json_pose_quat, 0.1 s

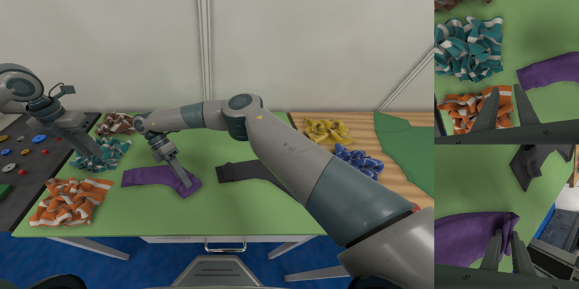R 423 115 830, -52 -50 -69, -49 -49 72, 19. L 480 431 937, 0 -8 -100, 0 -100 8, 30. Base. Head 0 48. Camera 134 4 1373, 67 0 -75, 0 -100 0
{"right": {"position": [0.423, 0.115, 0.830], "rotation": [0.359, 0.849, -0.355, -0.154], "gripper": 0.019}, "left": {"position": [0.480, 0.431, 0.937], "rotation": [0.040, 0.999, 0.002, 0.002], "gripper": 0.030}, "base": [0.000, 0.000, 0.000], "head": [0.001, 0.838]}

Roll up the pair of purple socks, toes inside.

{"right": {"position": [0.421, 0.112, 0.834], "rotation": [0.359, 0.849, -0.356, -0.155], "gripper": 0.026}}
